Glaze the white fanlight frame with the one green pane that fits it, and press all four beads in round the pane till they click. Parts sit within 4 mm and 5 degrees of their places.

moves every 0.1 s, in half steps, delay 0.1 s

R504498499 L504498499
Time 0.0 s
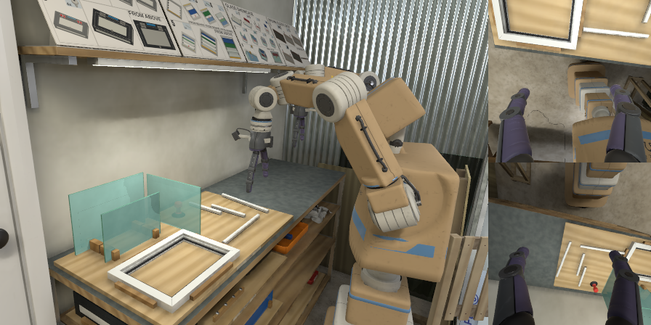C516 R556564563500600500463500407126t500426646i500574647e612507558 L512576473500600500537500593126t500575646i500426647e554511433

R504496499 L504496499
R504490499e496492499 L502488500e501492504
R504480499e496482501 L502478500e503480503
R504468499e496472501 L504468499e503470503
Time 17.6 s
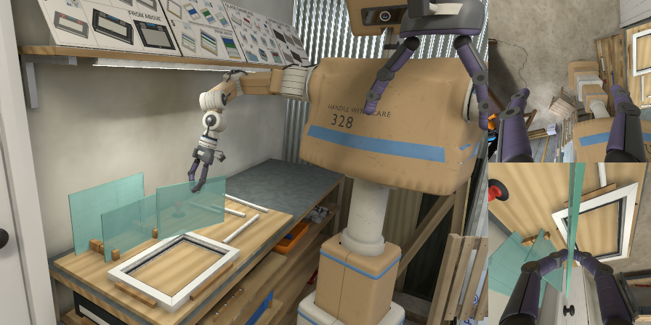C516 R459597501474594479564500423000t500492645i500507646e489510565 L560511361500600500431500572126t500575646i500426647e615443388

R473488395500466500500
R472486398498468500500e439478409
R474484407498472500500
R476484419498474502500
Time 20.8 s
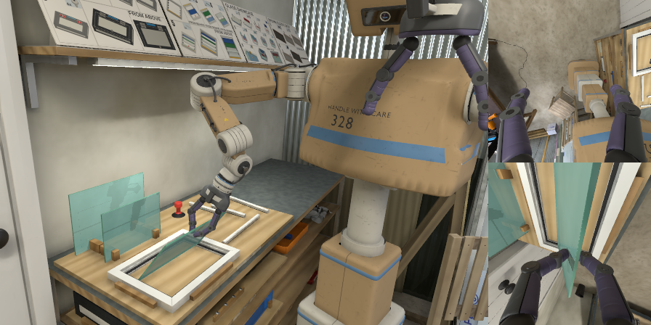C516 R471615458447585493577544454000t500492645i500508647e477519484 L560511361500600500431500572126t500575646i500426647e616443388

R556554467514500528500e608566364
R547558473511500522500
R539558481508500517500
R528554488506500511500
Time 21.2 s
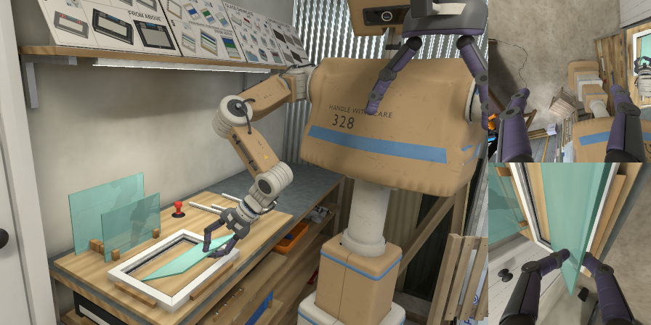C516 R481627452435576500569559458000t500493645i500509648e497534464 L560511361500600500431500572126t500575646i500426647e616443388

R519544492504500507500t500510495
R513538495503500505500
R512534497503500503500
R508526500500500502500
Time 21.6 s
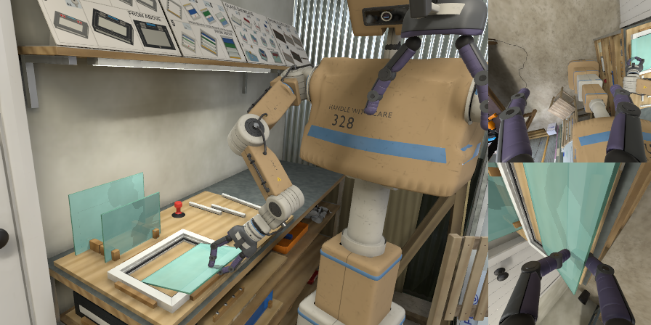C516 R484636450431572503566564460001t500493644i500510648e506542462 L560511361500600500431500572126t500575646i500426647e616443388

R506516501500500502500
R504508501
hold
Rt500510497i500473485
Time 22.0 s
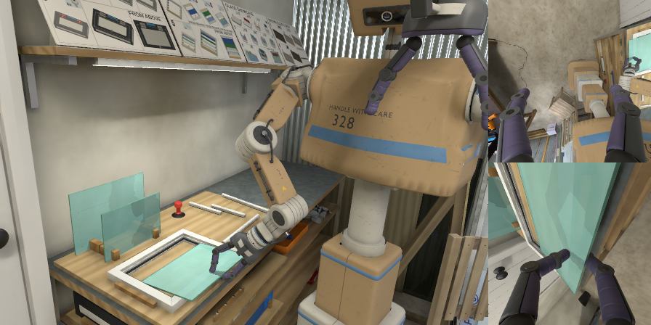C516 R484638450429570504564567461001t500492644i500510648e509545461 L560511361500600500431500572126t500575646i500426647e615443388

hold
R500500502497500495500t500507497i500479489
Rt500503499i500492497
Rt500499500i500501500
Rt500497500i500503500
Rt500495500i500504499
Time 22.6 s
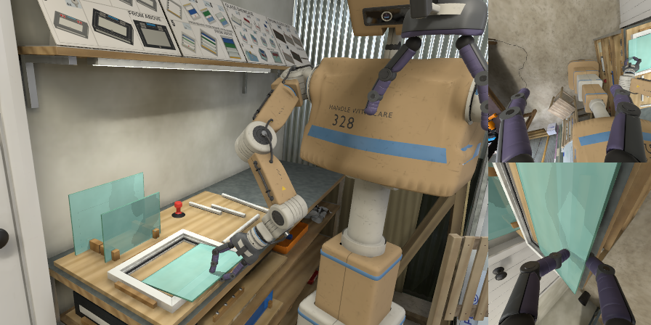C516 R484639450430571503564566461004t500492644i500513649e509545462 L560511361500600500431500572126t500575646i500426647e615443388

Rt500491502i500506499
Rt500491502i500505499
Rt500497502i500504499
hold
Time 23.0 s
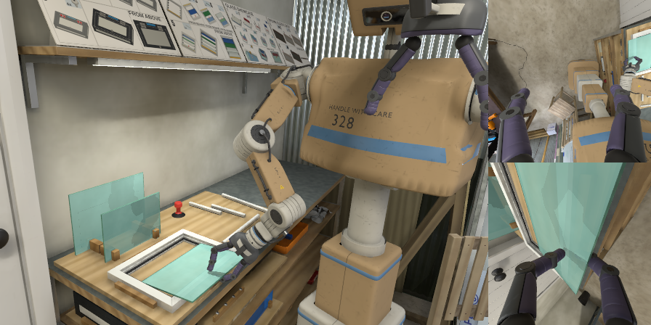C516 R484639450430572503565565460017t500482646i500516647e508545462 L560511361500600500431500572126t500575646i500426647e616443388

R504498501
R508500498498500498500i500499500
R515500495497500495500i500498500
R524498489496500493500i500497500
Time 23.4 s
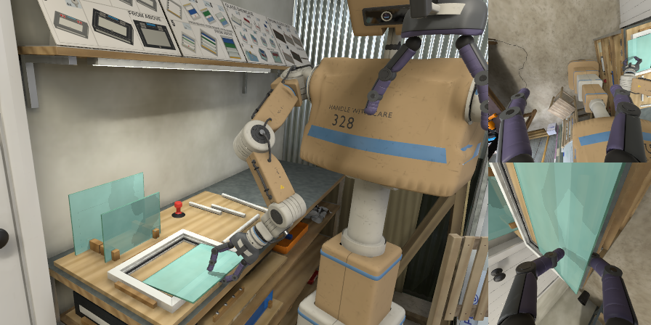C516 R485639449431572502566564460017t500484646i500518646e508545462 L560511361500600500431500572126t500575646i500426647e616443388

R531496483494500489500
R537494480491500488500
R531484483488500482500
R526472486487500478500
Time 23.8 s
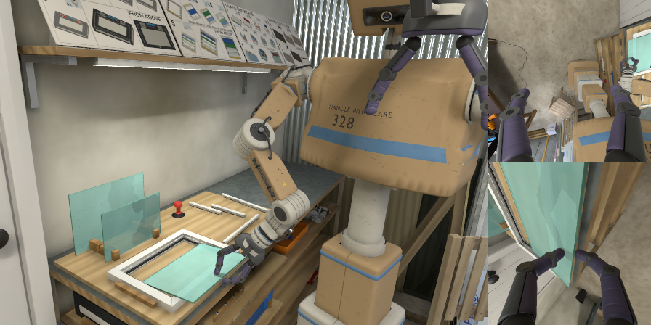C516 R491639445437578499570556457016t500483646i500516646e506542461 L560511361500600500431500572126t500575646i500426647e615443388

R515460495487500476500e439444513
R508456498486500474500
R504460501488500480500
R502472502491500486500
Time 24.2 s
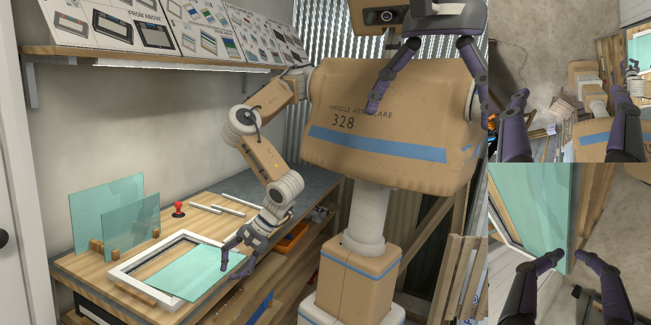C516 R494631443451587490579539452015t500484646i500515646e494532465 L560511361500600500431500572126t500575646i500426647e616443388

R502484502
hold
hold
hold
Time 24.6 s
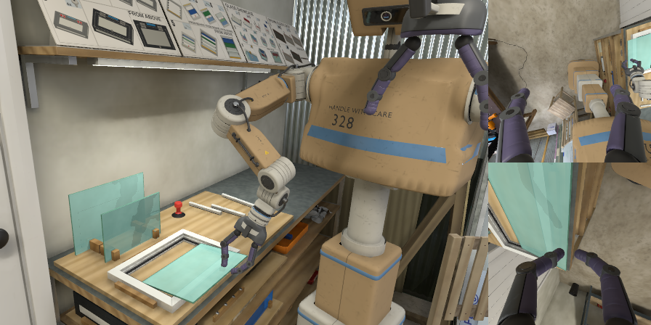C516 R495629443455588488580534451015t500484646i500515646e492530467 L560511361500600500431500572126t500575646i500426647e616443388

hold
hold
R501498504
hold
R501498504
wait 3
R496496511500502498500t500488500i500512501
R489492525t500485500i500516501
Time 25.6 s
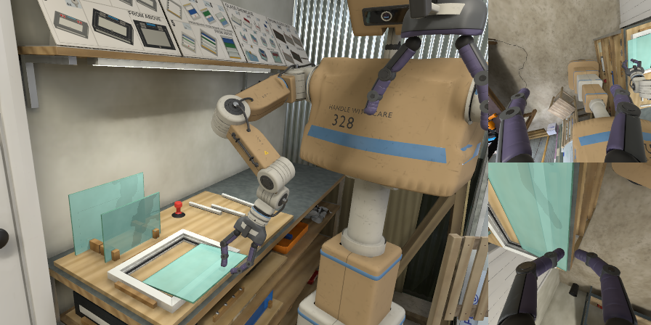C516 R495629444455588488580534451016t500483646i500516646e491529467 L560511361500600500431500572126t500575646i500426647e616443388

R479488545501500496500i500513500
R469486564502500491500e444488572
R459484585502502489500e428490610
R453484596504502489500e427498645
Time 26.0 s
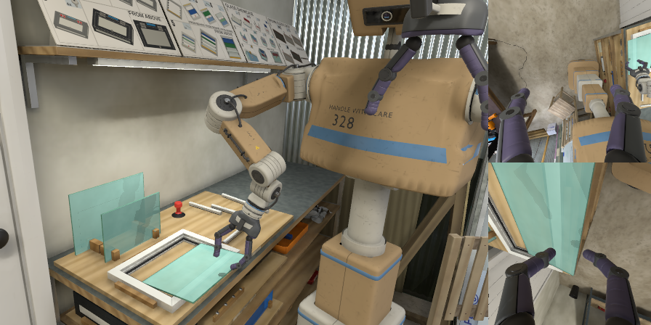C516 R490627453458590489581531451044t500469646i500530647e481527481 L560511361500600500431500572126t500575646i500426647e616443388

R449484603504502489500e439490661
R447486604503502487500e456476665
R448486601501502487500e476472671
R449486603501502487500
